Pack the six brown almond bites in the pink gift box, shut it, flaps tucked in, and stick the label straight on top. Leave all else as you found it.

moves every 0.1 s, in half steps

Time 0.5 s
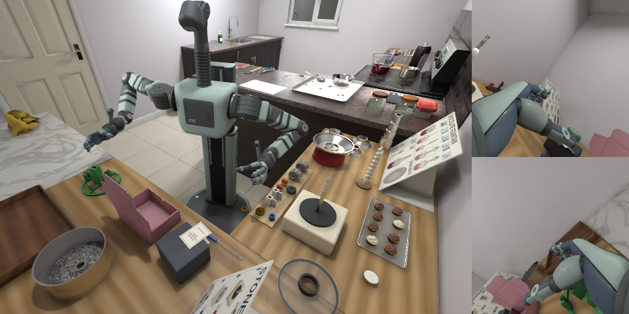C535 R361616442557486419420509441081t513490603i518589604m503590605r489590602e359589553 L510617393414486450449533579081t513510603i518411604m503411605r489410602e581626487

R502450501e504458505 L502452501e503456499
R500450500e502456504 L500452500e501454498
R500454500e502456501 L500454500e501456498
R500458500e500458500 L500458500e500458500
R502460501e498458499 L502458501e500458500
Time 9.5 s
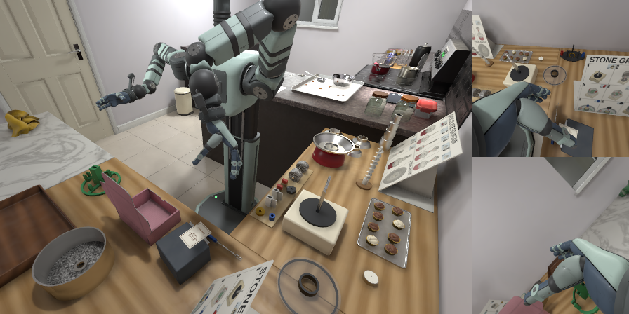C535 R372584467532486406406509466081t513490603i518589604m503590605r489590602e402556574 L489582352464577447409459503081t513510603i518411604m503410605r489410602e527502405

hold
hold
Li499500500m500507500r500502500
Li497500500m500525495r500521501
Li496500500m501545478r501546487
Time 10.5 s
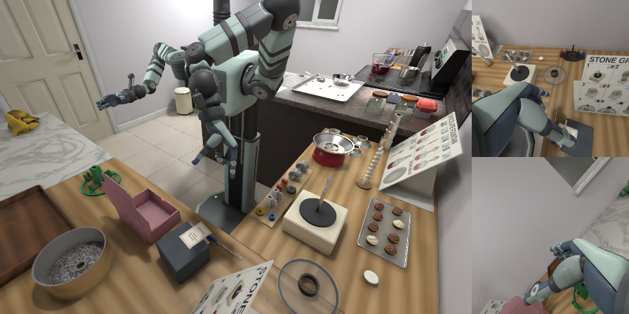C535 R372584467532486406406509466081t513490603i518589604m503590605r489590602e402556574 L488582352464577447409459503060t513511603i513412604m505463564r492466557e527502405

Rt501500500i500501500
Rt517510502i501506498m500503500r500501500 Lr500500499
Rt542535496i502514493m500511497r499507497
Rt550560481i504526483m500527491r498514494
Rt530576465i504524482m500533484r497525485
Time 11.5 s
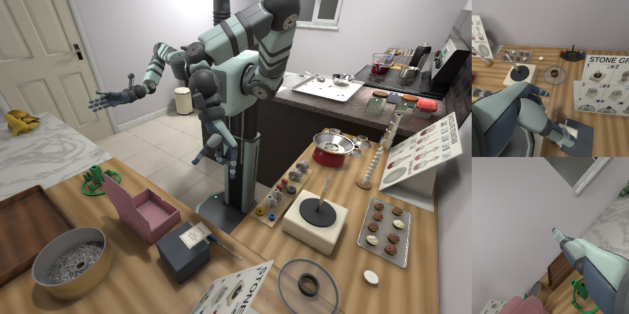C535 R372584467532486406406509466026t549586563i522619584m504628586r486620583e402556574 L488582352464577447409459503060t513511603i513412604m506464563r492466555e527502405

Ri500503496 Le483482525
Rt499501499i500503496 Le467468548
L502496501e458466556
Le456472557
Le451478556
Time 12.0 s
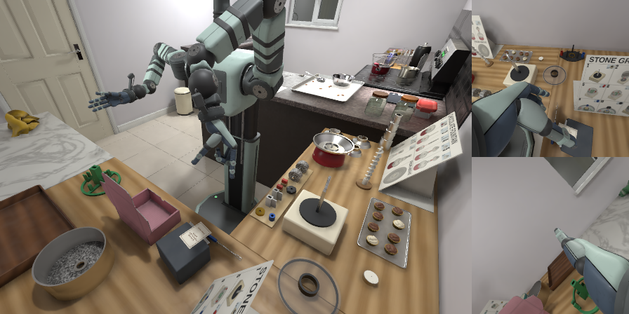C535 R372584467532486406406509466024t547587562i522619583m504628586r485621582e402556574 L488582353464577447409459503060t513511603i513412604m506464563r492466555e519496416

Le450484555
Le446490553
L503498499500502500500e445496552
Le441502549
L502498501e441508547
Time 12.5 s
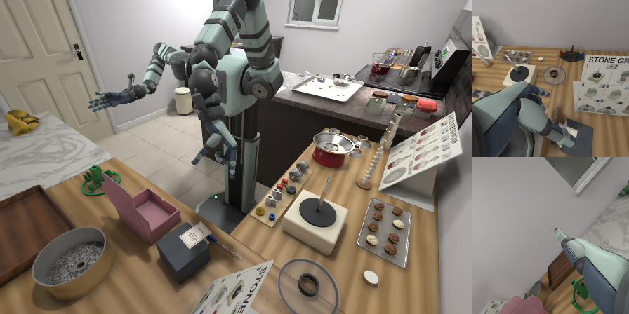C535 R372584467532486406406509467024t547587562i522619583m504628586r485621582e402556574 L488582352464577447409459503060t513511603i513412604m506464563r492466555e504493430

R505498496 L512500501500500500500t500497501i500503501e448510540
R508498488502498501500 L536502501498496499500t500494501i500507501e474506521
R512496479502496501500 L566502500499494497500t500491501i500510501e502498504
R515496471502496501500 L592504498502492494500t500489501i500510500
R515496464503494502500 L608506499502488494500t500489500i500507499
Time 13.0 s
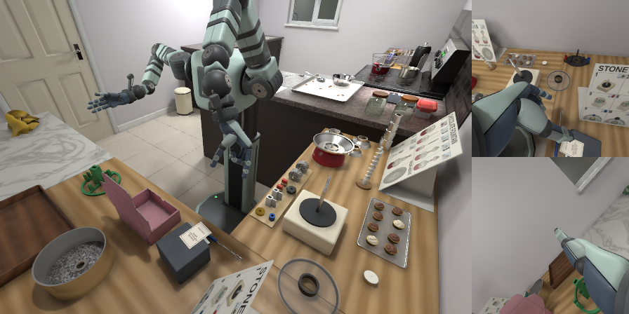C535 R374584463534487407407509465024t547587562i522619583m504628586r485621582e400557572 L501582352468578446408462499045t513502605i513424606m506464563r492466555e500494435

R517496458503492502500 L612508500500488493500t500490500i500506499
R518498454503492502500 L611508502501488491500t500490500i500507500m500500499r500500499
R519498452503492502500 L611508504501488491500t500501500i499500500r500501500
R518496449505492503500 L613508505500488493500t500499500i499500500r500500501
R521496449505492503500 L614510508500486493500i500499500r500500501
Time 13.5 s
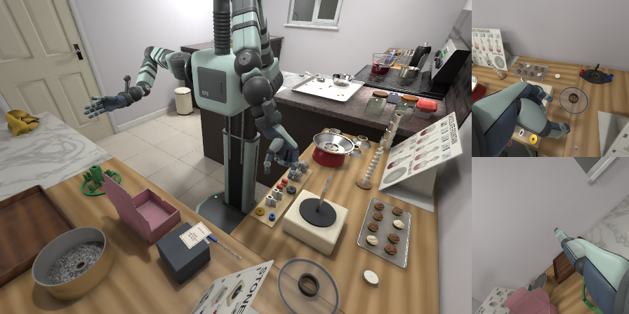C535 R378584450541491409410508458024t547587562i522619583m504628586r485621582e391560565 L531585353480580443406468488034t513493605i512429606m506464562r492467555e508492429

R523494450503492502500 L614512511501486491500
R521496449503492502500 L613514513501488491500m500500501
R519496448505492503500 L612514514501488491500
R518496449505492503500 L611514516501488491500
R520496450503492502500 L608518519500488493500e519514462
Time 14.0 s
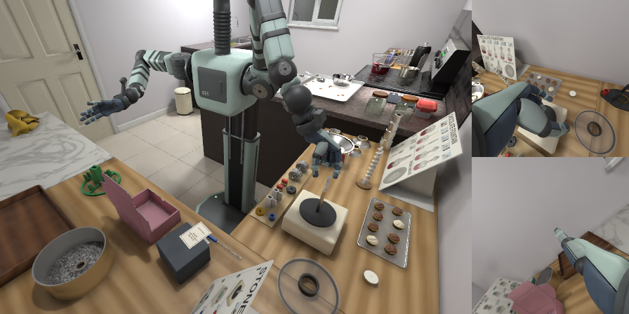C535 R383583436549495413413508451024t547587562i522619583m504628586r485621582e382562555 L561588356493582443406475477033t513492605i513429606m506464563r492466556e519493421

R521496449503492502500 L608522524500488493500e517520458
R518498449506492502500 L604526529500486490500e534520458
R520496450505492503500 L601532534500486490500e550520457
R521494452503492502500 L597540538501486491500e552524456
R520496450503492502500 L594546543500486493500e555532456
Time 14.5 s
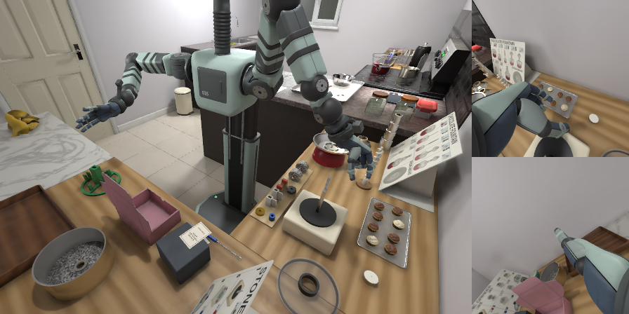C535 R388583422555500417417508445024t547587562i522619583m504628586r485621582e375563542 L589597364506582443408483465033t513492605i513429606m506464563r492466556e530498409

R518498449505492503500 L588550549500488493500
R518496449505492503500 L580554553501488491500
R520496450503494502500 L576560555501488491500
R520496450504494501500 L572562557501488491500
R520496450503492502500 L568564560500488493500
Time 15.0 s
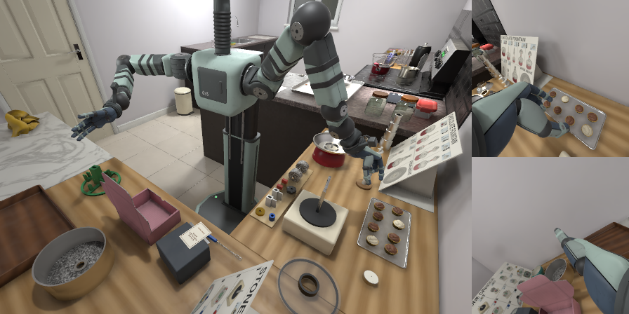C535 R393582410560504420421509440024t547587562i522619583m504628586r485621582e370563527 L609610376517582445411489456033t513492605i513429606m506464563r492466556e546511398

R517496451503492502500 L566566563500486493500
R518498454505492503500 L563568563500486493500
R515496457503492502500 L562568562501488491500
R513496463503494502500 L558572557501488491500
R512498469503494502500e501502464 L549576549500488493500
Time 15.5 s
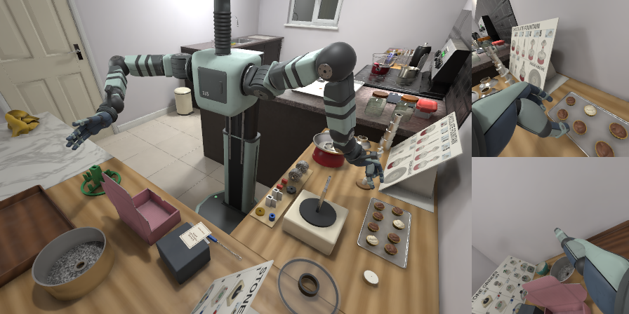C535 R398582395567508426425509434024t547587562i522619583m504628586r485621582e368561514 L628631393531580449417497444033t513492605i513429606m506464563r492466556e564531392

R509498477 L534572536500490493500
R506498485502498501500 L516556519499492494500
R503498492 L503536507499494497500
L498516503
R499500502
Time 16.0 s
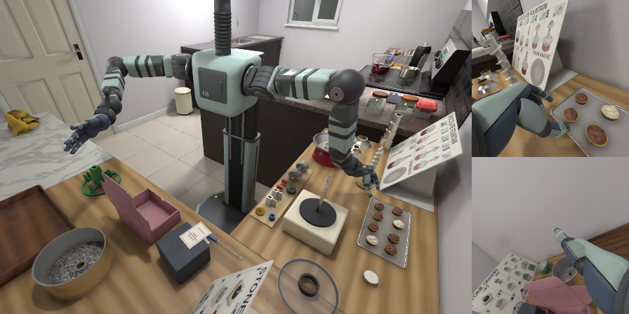C535 R399582391568510428427510433024t547587562i522619583m504628586r485621582e368562509 L633645398537579451421500439033t513492605i513429606m506464563r492466556e574544394

L499498502
hold
hold
hold
R500498507 L498498503
L495498504
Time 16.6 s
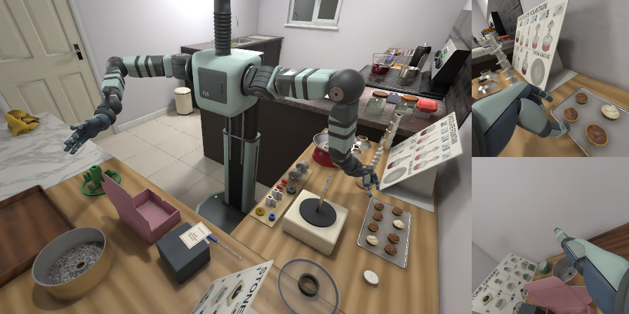C535 R400582391568510428427510433024t547587562i522619583m504628586r485621582e368562509 L633645398537579451421500439033t513492605i513429606m506464563r492466556e574544394

hold
hold
hold
L511510495
L520524489499500497500
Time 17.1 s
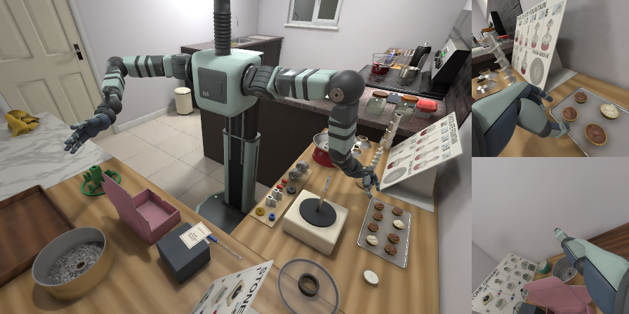C535 R399582391568510428427510433024t547587562i522619583m504628586r485621582e368562510 L633645397537579451421500439033t513492605i513429606m506464563r492466556e574545394

L526532487
L526534484
L522532486
L515528489
L509524494
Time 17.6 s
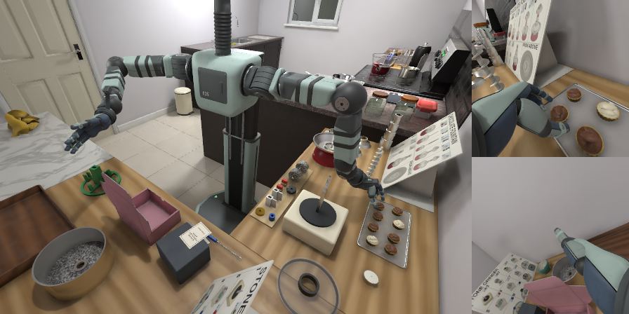C535 R400581391568510428427510433024t547587562i522619583m504628586r485621582e368562510 L639654393538579451421500439033t513492605i513429606m506464563r492466556e581553398

L507520497
L503512499
hold
hold
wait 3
L501496503
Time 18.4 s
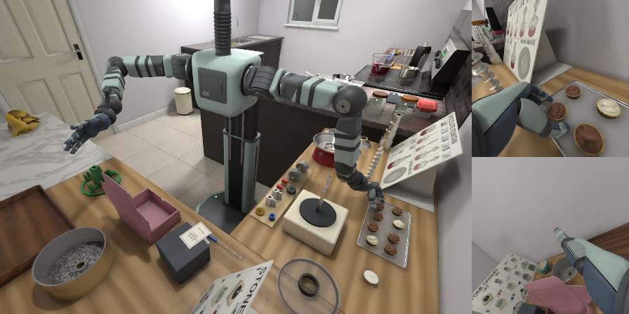C535 R399581391568510428427510433024t547587562i522619583m504628586r485621582e368562510 L640658392538579451421500439033t513492605i513429606m506464563r492466556e583556400

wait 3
Lt500497500i500502500
Lt500496500i500504500
Lt500496500i500504500
Lt500496500i500504500
Lt500496500i500505500
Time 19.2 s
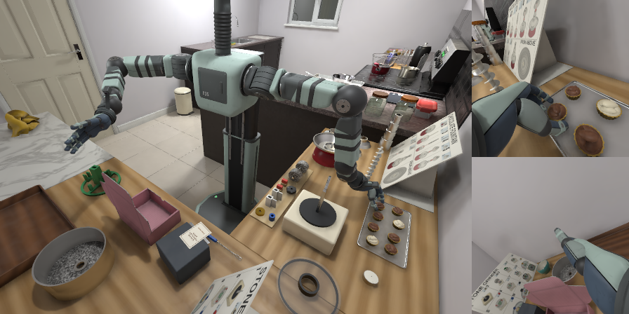C535 R399581391568510428427510433024t547587562i522619583m504628586r485621582e368562510 L640657392538579451421500439027t513488605i513433606m506464563r492466556e583556400

Lt500496500i500505500
Lt500496500i500506500
Lt500496500i500506500
Lt500495500i500506500
Lt500497499i501504499m500500499r500500499
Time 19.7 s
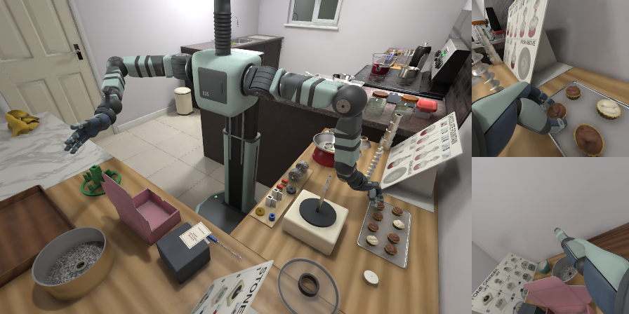C535 R399581391568510428427510433024t547587562i522619583m504628586r485621582e368562510 L640657392538579451421500439020t513484605i512440606m506464563r492466556e583556400

Lt500496499i501505499m500500498r500500498
Lm500500497r500500497
L499486502t500495499i500504499
L499462502m500500497r500500498
L493436493500502500500
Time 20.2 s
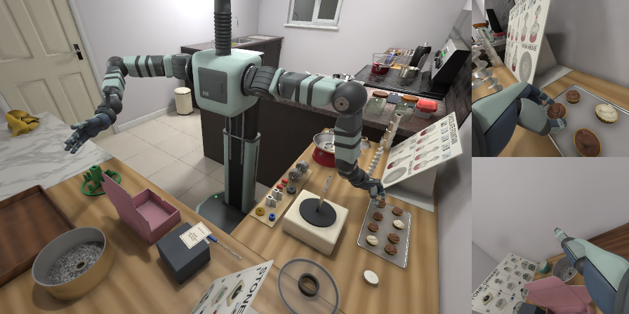C535 R400581391568510427427510433024t547587562i522619583m504628586r485621582e368562510 L640652392538579451420500439019t513483604i513440605m506464559r492466553e580553398

L482414480501506498500e447430468
L468408466503512499500m500500499r500499499e441422473
L457416450503516499500
L451424441503520499500
L445430435506522499500
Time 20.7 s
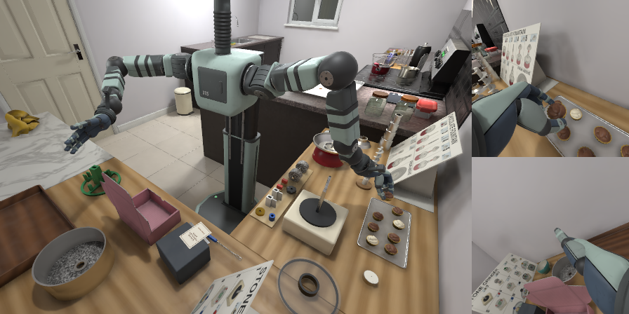C535 R399582391568510427427510433024t547587562i522619583m504628586r485621582e368561509 L631632381532579448414502449019t513483604i513440605m506464558r492465551e564533391

L444432434506522499500
L442434433503522499500
L441436435503522499500
L436438438506522499500
L429442441506524499500
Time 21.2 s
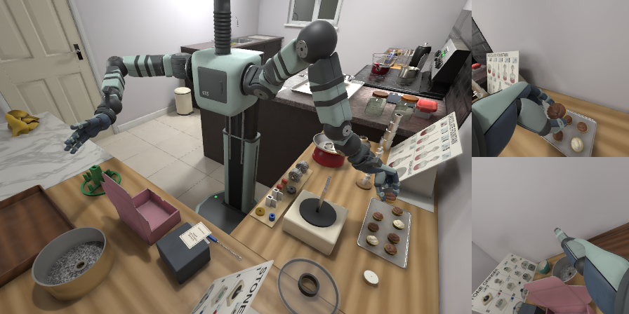C535 R399581391568510427427510433024t547587562i522619583m504628586r485621582e368561510 L612613361521582447405505471019t513483604i513440605m506464558r492465551e548518393

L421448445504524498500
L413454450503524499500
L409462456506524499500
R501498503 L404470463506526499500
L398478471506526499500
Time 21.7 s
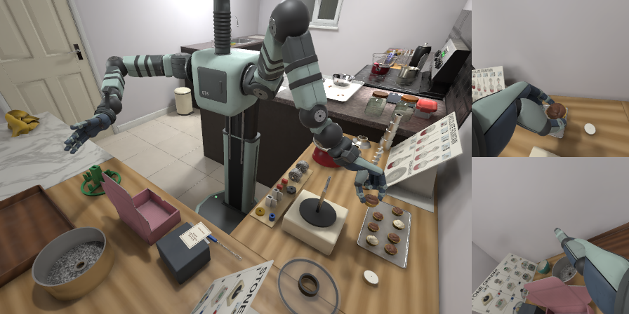C535 R399581391568510427427510433024t547587562i522619583m504628586r485621582e368561510 L587603348509584447400507494019t513483604i513440605m506464558r492465551e532508398

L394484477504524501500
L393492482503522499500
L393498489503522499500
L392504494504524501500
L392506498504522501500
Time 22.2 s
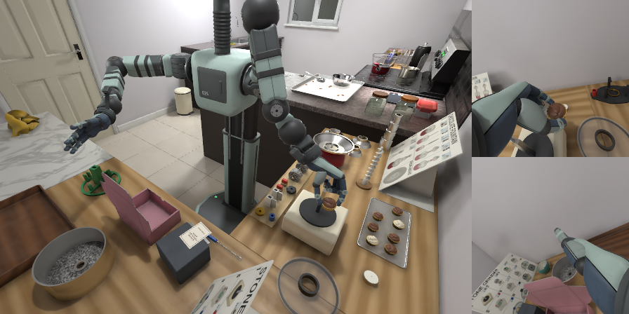C535 R399581391568510427427510433024t547587562i522619583m504628586r485621582e368561510 L558602345499586450402508516019t513483604i513440605m506464558r492465551e515505403

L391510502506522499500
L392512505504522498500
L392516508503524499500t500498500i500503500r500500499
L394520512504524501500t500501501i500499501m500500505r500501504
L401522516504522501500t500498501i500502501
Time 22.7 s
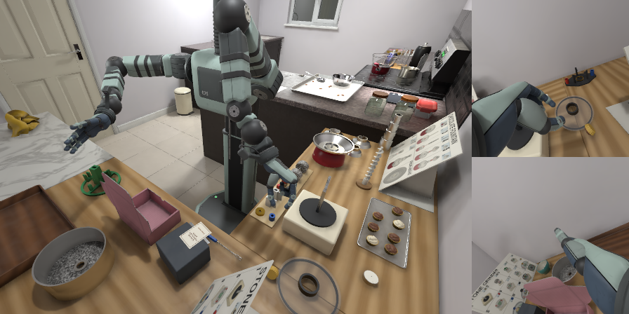C535 R399581391568510427427510433024t547587562i522619583m504628586r485621582e368561510 L528607347490588454407508537013t513480604i513444605m506464560r492466553e499507409

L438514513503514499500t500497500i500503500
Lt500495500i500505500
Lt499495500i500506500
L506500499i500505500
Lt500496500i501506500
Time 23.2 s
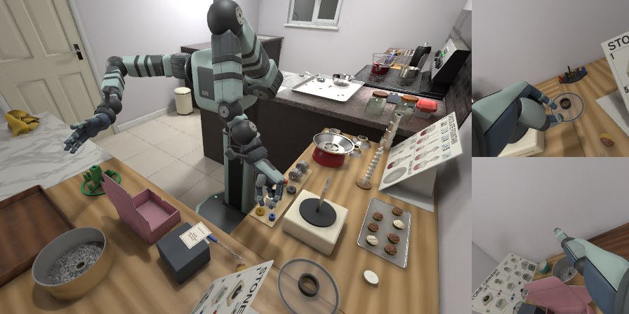C535 R399581392568510428427510433024t547587562i522619583m504628586r485621582e368561510 L522608348488589456409508541004t512474605i513451606m506464562r492466555e494508412

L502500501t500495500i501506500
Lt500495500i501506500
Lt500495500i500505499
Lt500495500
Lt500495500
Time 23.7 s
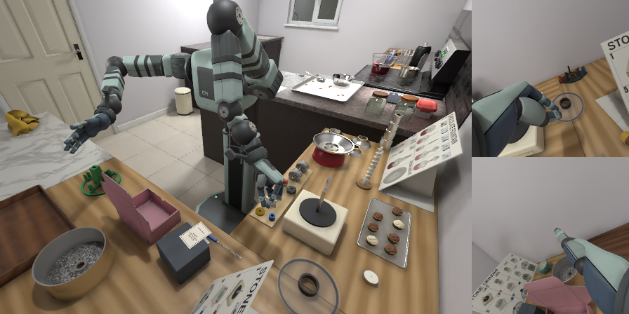C535 R399581392568510427427510433024t547587562i522619583m504628586r485621582e368561510 L522608348488589456409508541000t513468605i514457605m506464562r492466555e494508411

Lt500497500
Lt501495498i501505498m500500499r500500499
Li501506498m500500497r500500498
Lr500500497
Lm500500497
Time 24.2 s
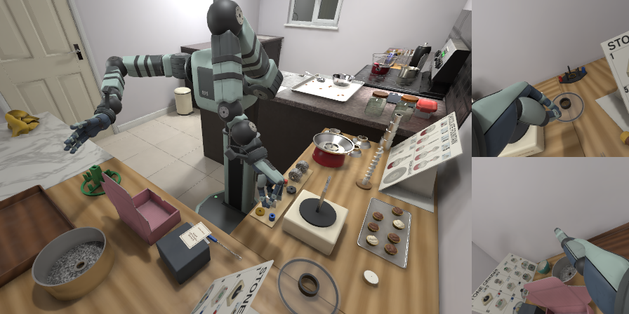C535 R399581392568510427427510433024t547587562i522619583m504628586r485621582e368561510 L522608348488589456409508541000t513466604i514458605m506464560r492466554e494508411

L497506498t500498499i500503499m500500499
L488522492498500503500t500506500i499493501m500500501r500500501
L479540485497500505500t500516500i499482501m499500503r500500503
L469556478495502507500t500518500i499479500
L462566474496502509500
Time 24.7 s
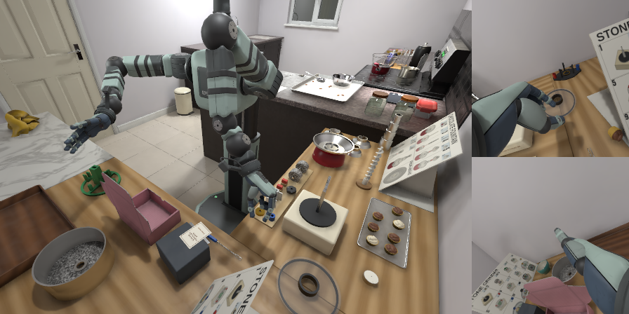C535 R399581392568510427427510433024t547587562i522619583m504628586r485621582e368561510 L516618344484587454409505541016t513481604i513441606m505464562r492466555e491516406

L459572471495502511500m500500501
L459574471493502510500
L459574471493502510500
L463570472496500509500
L469566474496500509500
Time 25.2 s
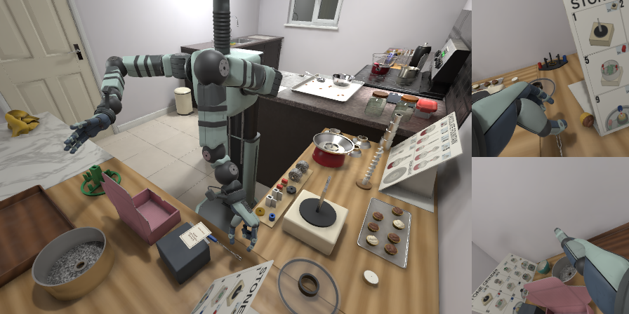C535 R399581392568510427427510433024t547587562i522619583m504628586r485621582e368561510 L506636336477583450409500542023t513486604i513436605m505464562r492466555e486534398

L478556480494502508500
L486540485497502505500
L494524491498500503500
hold
L502500501
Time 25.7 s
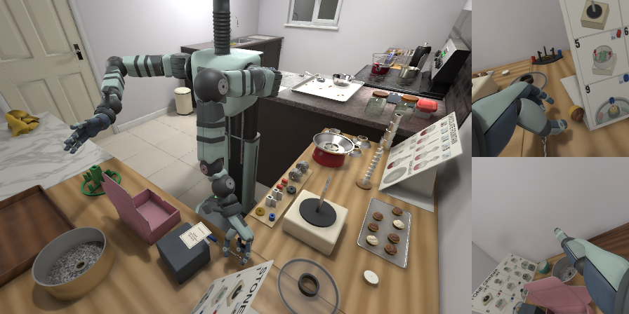C535 R399581392568510427427510433024t547587562i522619583m504628586r485621582e368561510 L502646333473581448409497542023t513486604i513436605m505464562r492466555e485545394

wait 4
L504500501
hold
hold
L503498499
hold
L501500498
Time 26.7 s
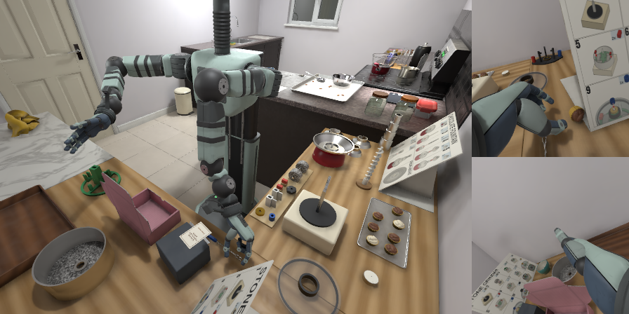C535 R399581392568510427427510433024t547587562i522619583m504628586r485621582e368561510 L502646332473581448409497542023t513486604i513436605m505464562r492466555e485545394

L497512491500502500500
L491524482
L487528476
L488528475502502501500
L490524479
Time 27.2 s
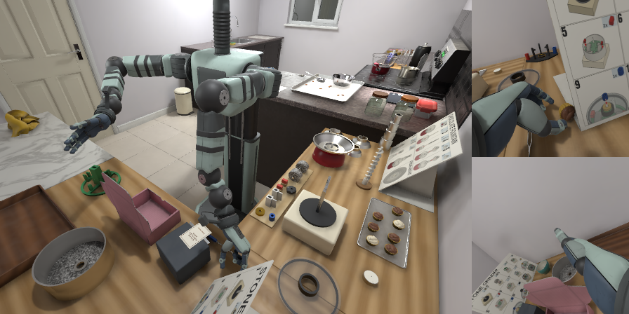C535 R399582391568510427427510433024t547587562i522619583m504628586r485621582e368561510 L499652327472581449410497544023t513486604i513436605m505464562r492466555e486551393

L491520482
L493516485
L494512488
L497508493
hold
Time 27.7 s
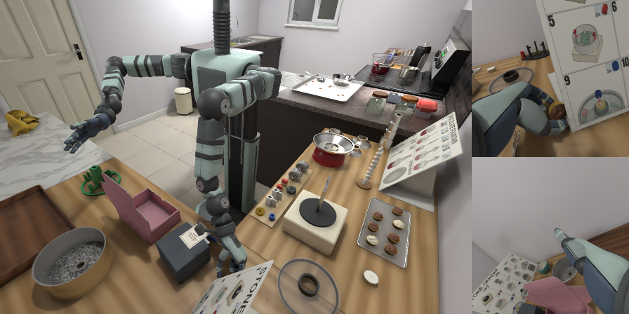C535 R399581391568510427427510433024t547587562i522619583m504628586r485621582e368561510 L497656323472581449410497544023t513486604i513436605m505464562r492466555e486557392

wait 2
Lt500496500i500503500
Lt500494500i500505500
hold
Lt500496500i500504500
Lt500496500i500504500
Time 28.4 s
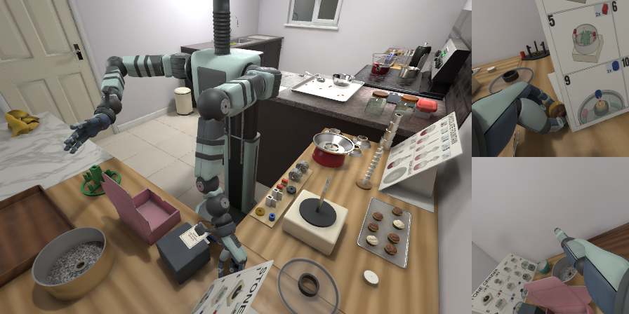C535 R399581392568510427427510433024t547587562i522619583m504628586r485621582e368561510 L497656323472581449410496544015t513480604i513441605m505464562r492466555e486557392

Li500504500
Lt500496500i500505500
Lt500498499i500503499
Lt500497499i500504499m500500498r500500498
Lt500495499i500505499m500500497
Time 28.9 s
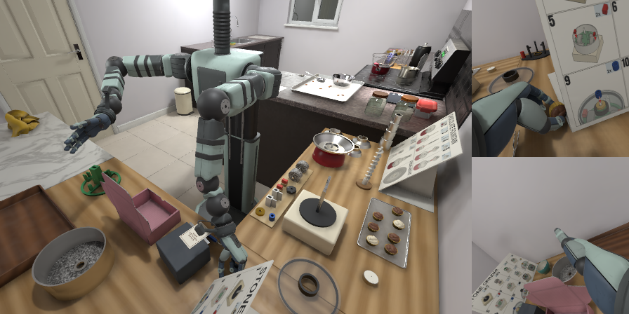C535 R399581392568510427427510433024t547587562i522619583m504628586r485621582e368561510 L497656323472581449410496544013t513479604i513443605m505464562r492466555e486557392

L507492507r500500497
L515478517m500500497
L521456526e493454510
L522432532r500499499
L505420538501504498500
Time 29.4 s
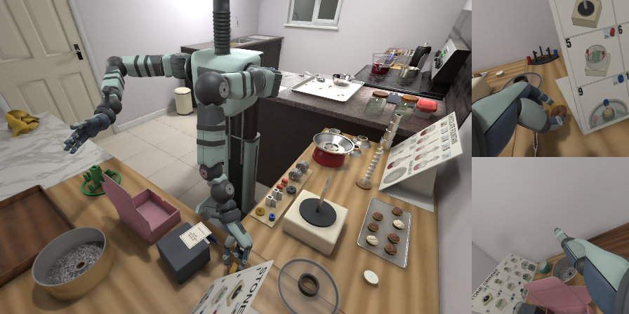C535 R399581391568510428427510433024t547587562i522619583m504628586r485621582e368561510 L500647328472581449410496544012t512478604i513443605m505463558r492466552e486547394

L475422543502508497500
L445434547503510495500
L425448548506510495500e478448546
L415460546506512495500e495460528
L412470546506514495500e499472519
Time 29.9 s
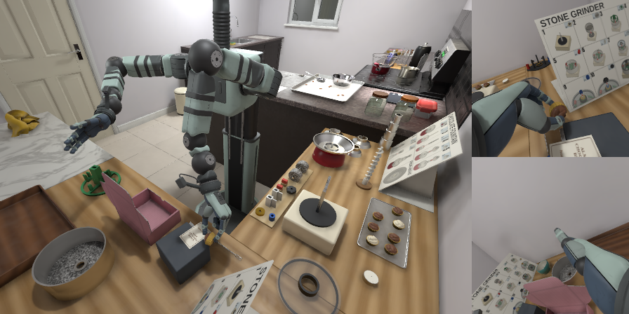C535 R399582392568510427427510433024t547587562i522619583m504628586r485621582e368561510 L482630342471585456415499553012t512478604i513443605m505464558r492465551e482530404

L412480546508514496500e494484515
L411488548508514496500e489498512
L410496549506514495500e491510503
L410504549506512495500e482524505
L411510548506512495500e473532511
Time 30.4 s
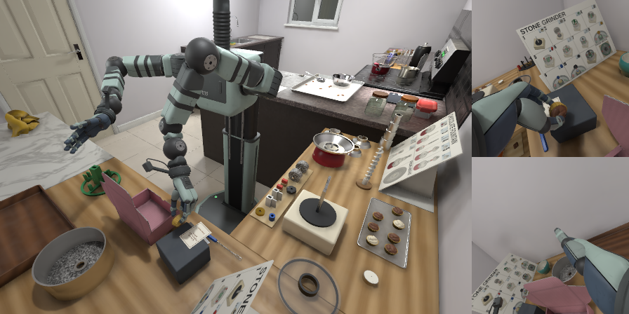C535 R399582392568510427427510433024t547587562i522619583m504628586r485621582e368561510 L457629355470589465423499564012t512478604i513443605m505464558r492465551e479529407

L411516550506514495500e471542507
L411520550506514495500e474552502
L414522550506514495500e472554509
L418522548506514495500e466560518
L419522546505512496500
